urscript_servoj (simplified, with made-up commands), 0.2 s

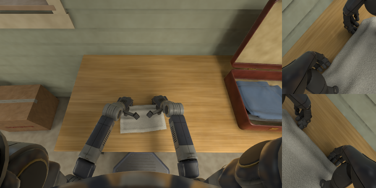R joints 53 -10 -58 88 1 -48 -17, 427 -89 816, -1 0 -100, 94 33 -1, 55, tips 15 12 124, 21 82 125, 4 84 125, -13 81 121, -27 82 110. L joints -4 -7 -13 90 -2 -47 1, 416 84 817, -1 0 -100, -96 28 1, 58, tips 15 -11 124, 21 -84 125, 4 -85 126, -13 -82 122, -27 -82 111. Torso joints 716. Base. Head 1 60. Camera 98 1 1560, 50 1 -87, 2 -100 0
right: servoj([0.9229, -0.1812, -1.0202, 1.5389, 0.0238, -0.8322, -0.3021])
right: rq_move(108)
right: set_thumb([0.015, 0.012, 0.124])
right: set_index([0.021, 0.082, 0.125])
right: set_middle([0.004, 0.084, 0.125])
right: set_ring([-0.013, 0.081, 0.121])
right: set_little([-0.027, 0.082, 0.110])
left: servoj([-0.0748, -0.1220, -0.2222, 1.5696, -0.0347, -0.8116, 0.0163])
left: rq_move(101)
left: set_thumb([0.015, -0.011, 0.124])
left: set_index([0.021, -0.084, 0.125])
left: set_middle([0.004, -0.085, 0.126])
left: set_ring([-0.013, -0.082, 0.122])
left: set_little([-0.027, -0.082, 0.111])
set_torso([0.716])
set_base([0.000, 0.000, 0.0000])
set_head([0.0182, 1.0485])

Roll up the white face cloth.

right: servoj([0.9190, -0.1946, -1.0053, 1.5433, 0.0231, -0.8279, -0.3173])
right: rq_move(129)
right: set_thumb([0.015, 0.016, 0.124])
right: set_index([0.021, 0.077, 0.125])
right: set_middle([0.004, 0.079, 0.125])
right: set_ring([-0.013, 0.076, 0.121])
right: set_little([-0.028, 0.081, 0.109])
left: servoj([-0.0752, -0.1259, -0.2229, 1.5722, -0.0364, -0.8103, 0.0175])
left: rq_move(205)
left: set_thumb([0.017, -0.042, 0.118])
left: set_index([0.021, -0.067, 0.123])
left: set_middle([0.004, -0.075, 0.124])
left: set_ring([-0.013, -0.079, 0.122])
left: set_little([-0.028, -0.080, 0.109])
set_base([0.000, 0.000, 0.0001])
set_head([0.0198, 1.0463])
